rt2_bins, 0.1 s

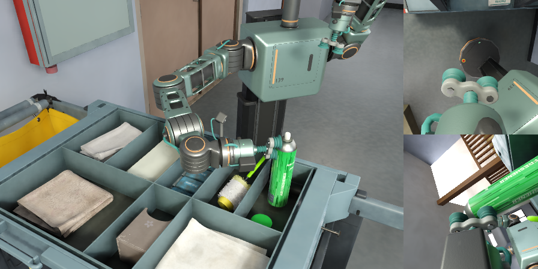R 667 -358 1204, 17 98 3, -37 9 -92, 0. L 387 -62 1315, -4 -12 -99, -89 -45 9, 40. Camera 1252 -706 1665, -81 23 -54, 27 96 0

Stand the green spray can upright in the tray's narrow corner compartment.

0 127 130 128 128 128 128 255 128 128 128 128 128 128 0
